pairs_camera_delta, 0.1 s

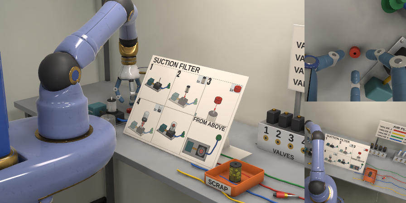R -91 -7 1847, 0 95 30, -71 22 -67, 45, tips 0 -30 146, 26 15 146, -26 15 146. Base. Camera 1448, -1 -95 -31

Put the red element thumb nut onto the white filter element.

position x=+0 y=+14 z=+6 grip=-6 thumb thumb_x=+0 thumb_y=+3 thumb_z=-1 index index_x=-5 index_y=-3 index_z=-1 middle middle_x=+5 middle_y=-3 middle_z=-1 | base forward=+0 left=+0 turn_left=+0.0
